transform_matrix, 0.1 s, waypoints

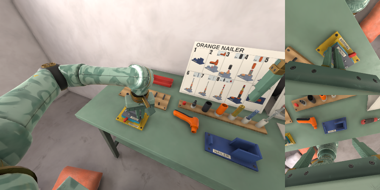R 469 -200 279, -1 0 -100, 0 -100 0, 110. L 457 157 49, 0 0 -100, -58 81 0, 8. Base. Head 24 43. Camera 200 33 448, 67 29 -69, 40 -92 0
right matrix: 1.000 0.000 -0.006 0.469 0.000 -1.000 -0.005 -0.200 -0.006 0.005 -1.000 0.279; gripper: 0.110
left matrix: -0.813 -0.583 0.000 0.457 -0.583 0.813 0.004 0.157 -0.002 0.003 -1.000 0.049; gripper: 0.008
base: 0.000 0.000 0.000
head: 0.412 0.756

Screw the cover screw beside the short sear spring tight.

right matrix: 1.000 0.001 0.000 0.468 0.001 -1.000 0.000 -0.199 0.000 0.000 -1.000 0.278
left matrix: -0.935 -0.354 -0.005 0.456 -0.354 0.935 0.002 0.158 0.004 0.003 -1.000 0.047; gripper: 0.005
base: -0.001 0.000 0.000
head: 0.404 0.753
